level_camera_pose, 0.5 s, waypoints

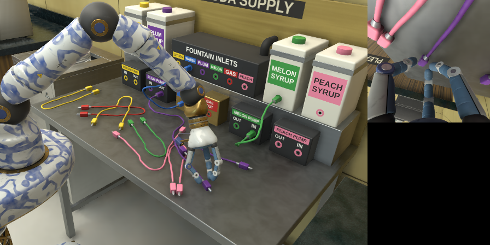R 104 616 778, 24 85 -46, 92 -4 40, 21, tips 0 -35 146, 8 5 147, -9 5 147. Base. Camera 648, 2 49 87, 100 -4 0
R526654445524585454592496540021t500500500i500500500m500500500 B500500500

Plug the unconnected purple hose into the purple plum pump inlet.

R526657444525585454591495540020t500501500i499499500m501499500
